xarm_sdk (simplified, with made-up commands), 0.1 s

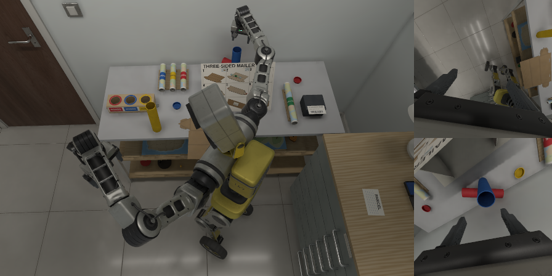R 389 -716 308, 5 -17 -98, 96 29 0, 77. L 328 346 553, 0 0 -100, 0 -100 0, 110. Base. Camera -188 492 1508, 28 -41 -87, -83 -55 0
right.set_servo_cartesian([388.7, -716.0, 307.8, -180.0, 10.3, 107.1])
right.set_gripper_position(598)
left.set_servo_cartesian([328.1, 346.5, 553.2, 180.0, 0.0, 0.0])
left.set_gripper_position(850)
base.move(0.0, 0.0, 0.0)

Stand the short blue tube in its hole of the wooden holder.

right.set_servo_cartesian([400.1, -716.4, 274.8, -180.3, 10.1, 108.2])
left.set_servo_cartesian([327.9, 346.5, 553.2, 180.0, 0.0, 0.0])
